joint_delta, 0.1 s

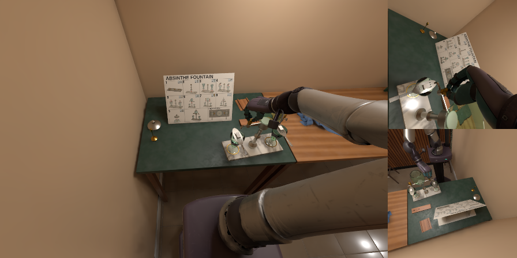R joints 92 21 65 114 27 38 -100, 448 -142 277, 19 -12 -97, 71 71 5, 4, tips 15 36 125, 23 55 125, 6 54 124, -10 40 66, -22 39 60. Torso joints 778. Base. Camera 12 149 796, 61 -5 -79, -8 -100 0

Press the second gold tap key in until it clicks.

R484516484508485482501499t501503499i501501500m501502502r500501500l500500500 T498 B500500500
